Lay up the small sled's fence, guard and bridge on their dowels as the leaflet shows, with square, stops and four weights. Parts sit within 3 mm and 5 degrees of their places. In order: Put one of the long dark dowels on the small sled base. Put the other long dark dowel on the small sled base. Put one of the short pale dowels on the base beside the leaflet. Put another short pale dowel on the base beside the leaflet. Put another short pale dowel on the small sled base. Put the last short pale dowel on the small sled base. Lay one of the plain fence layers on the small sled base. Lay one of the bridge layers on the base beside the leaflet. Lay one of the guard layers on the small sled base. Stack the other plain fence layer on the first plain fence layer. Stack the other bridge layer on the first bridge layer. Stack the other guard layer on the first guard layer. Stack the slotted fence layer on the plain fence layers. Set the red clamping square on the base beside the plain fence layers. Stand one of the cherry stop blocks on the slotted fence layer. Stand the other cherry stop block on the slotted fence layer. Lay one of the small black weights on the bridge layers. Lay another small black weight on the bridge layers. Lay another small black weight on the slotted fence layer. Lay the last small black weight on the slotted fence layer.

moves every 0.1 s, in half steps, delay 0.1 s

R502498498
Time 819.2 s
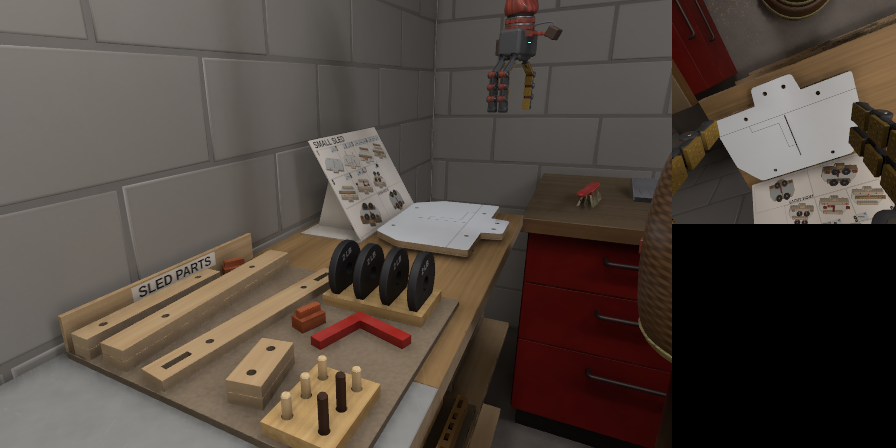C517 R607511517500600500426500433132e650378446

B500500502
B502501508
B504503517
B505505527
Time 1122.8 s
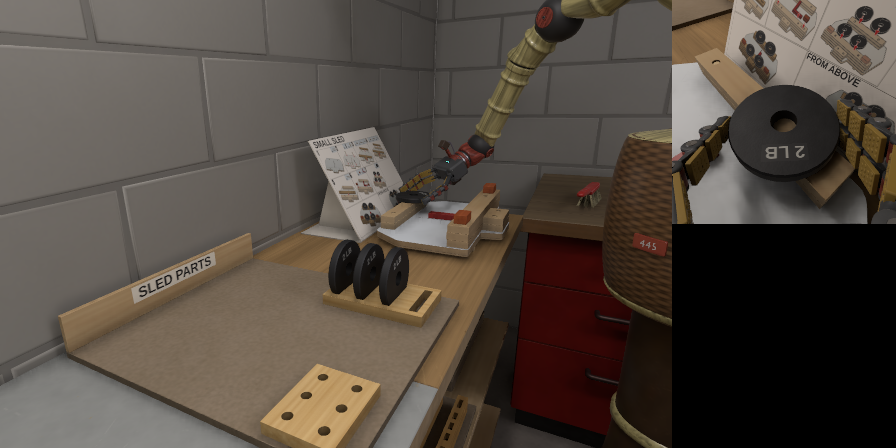C517 R559576574420549467462500593109e642457540

hold
hold
hold
hold
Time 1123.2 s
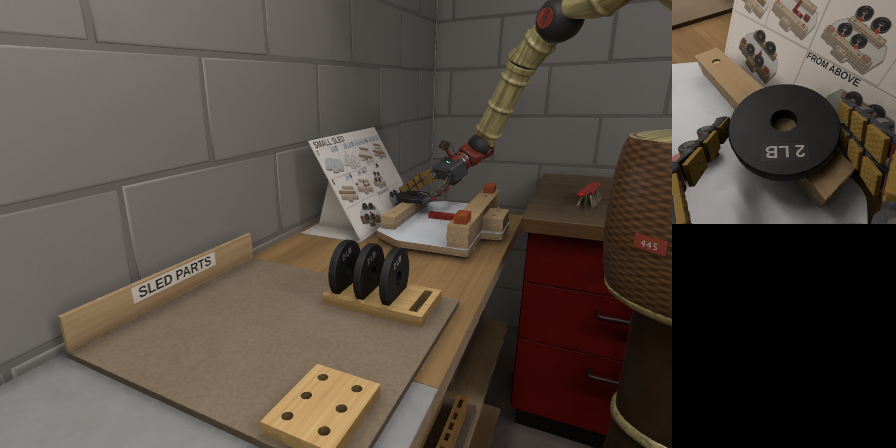C517 R559576574419549467462500593118e642458540

R502496498
hold
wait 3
R504496496
hold
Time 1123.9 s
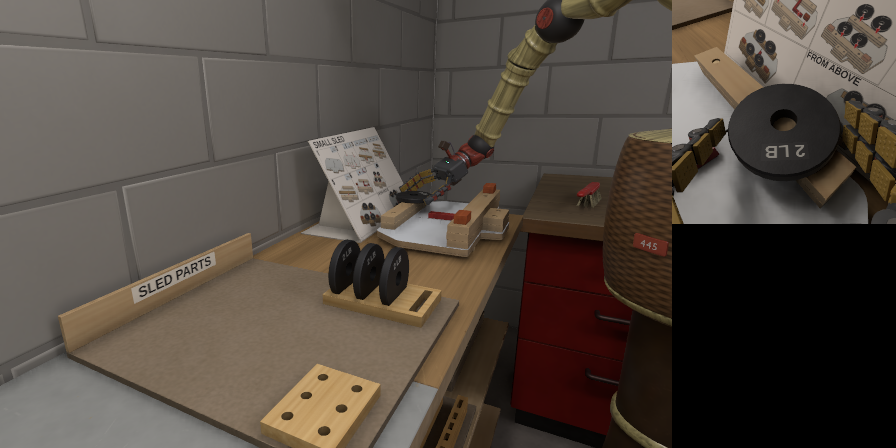C517 R559576573420549467462500593122e642457540

R504494496
hold
hold
R504472498
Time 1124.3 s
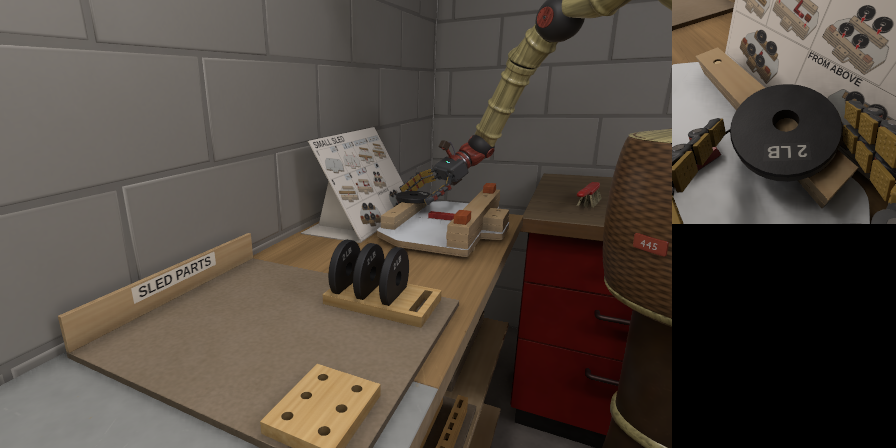C517 R560576573420549467462500593122e642457540

R502446496
R499418478502490494500
R495416452503478488506
R486434425509464481500
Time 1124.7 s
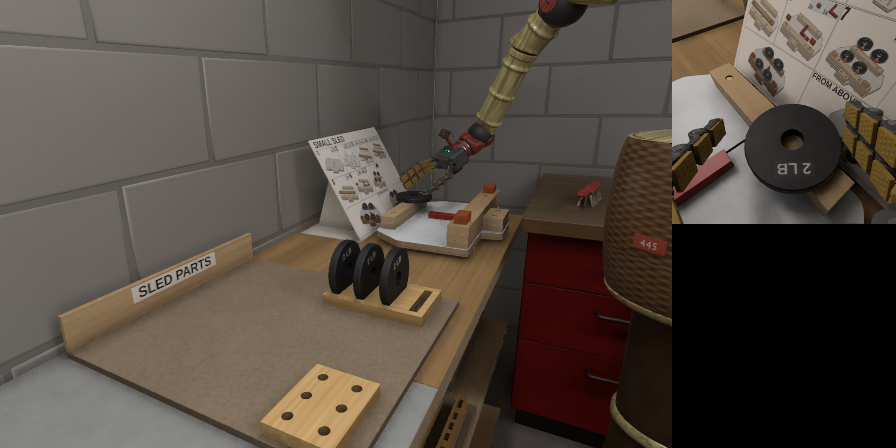C517 R559563569424553463457501590122e641444536

R482468401513454475500
R480486389516448471500
R482490389518446471500
R484490389520446473500
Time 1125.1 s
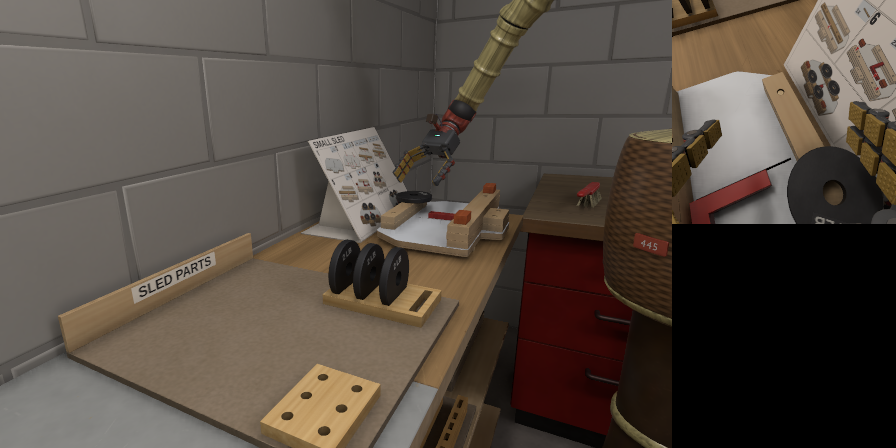C517 R555559548450570448430502571128e630433526

R486490389521446475500
R484490389525446477500
R483490387527446478500
R481490387529446482500
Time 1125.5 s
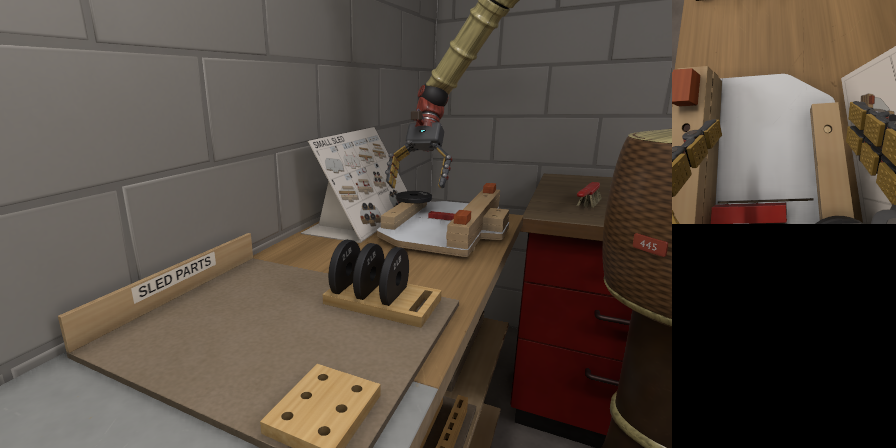C517 R551558526483584449409506541128e618424511

R482490389529448484500
R482488391529448486500
R484488391531448490500
R482488391534448494500
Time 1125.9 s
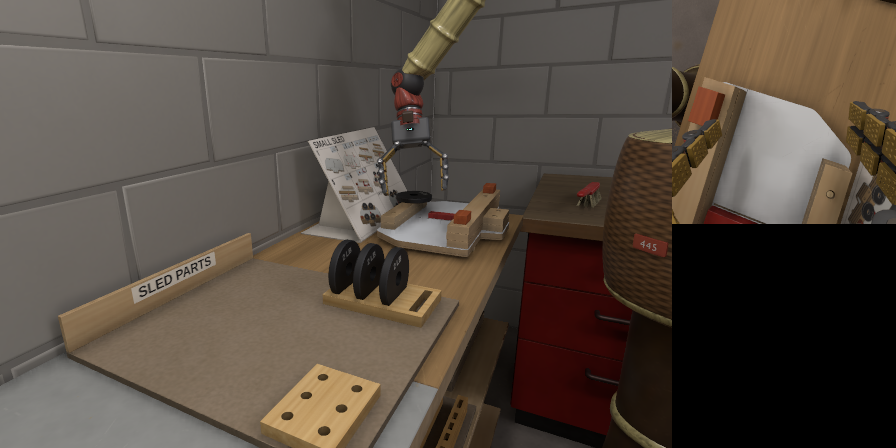C517 R547556503507594467401510507128e608417491

R482490389534448496500
R480490389534450498500
R480490389532450500500
R482490391532450504500
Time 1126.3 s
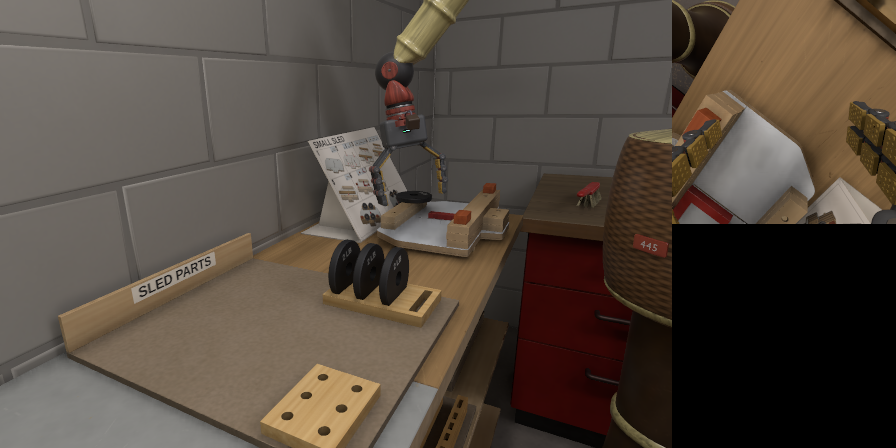C517 R542555481516599495405514474128e604412468

R480488391533450508500
R480488389531450512500
R480488389531450514500
R480490389529452516500
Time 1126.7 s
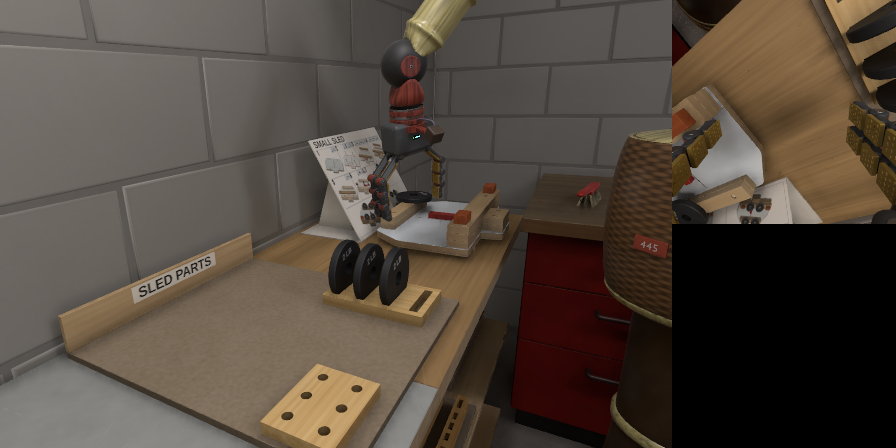C517 R537553456503597525421518442128e605409447

R478490389527452518500
R478490389525452523500
R478498393523452523500
R480522403519456523500
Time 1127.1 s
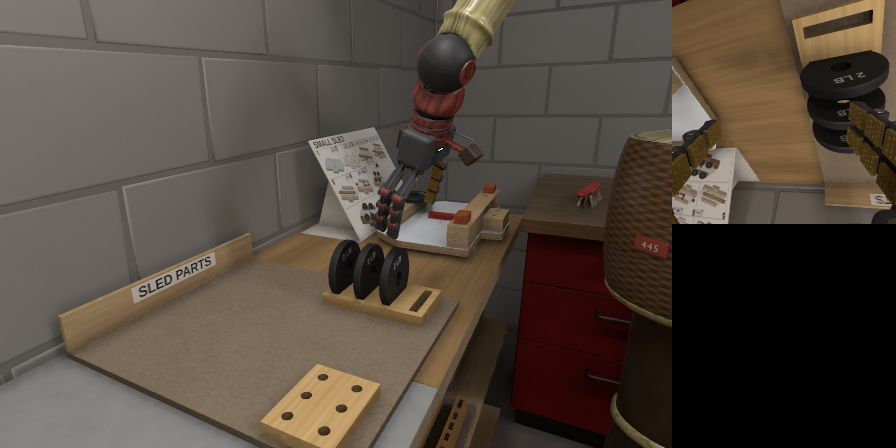C517 R533553436481591538438519424128e611410429

R483548419513464521500
R491566450507476514500
R495562480502488508500
R498538500
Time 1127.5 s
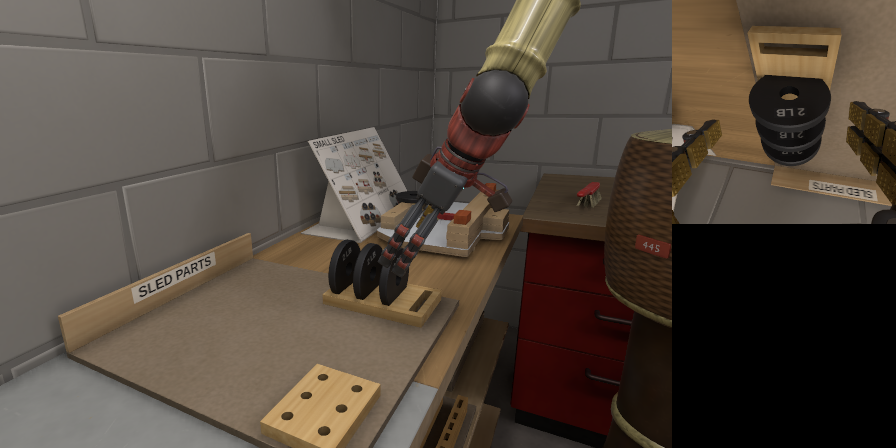C517 R530564423465585540451520415128e611420420

hold
R502496506
hold
Re500518500
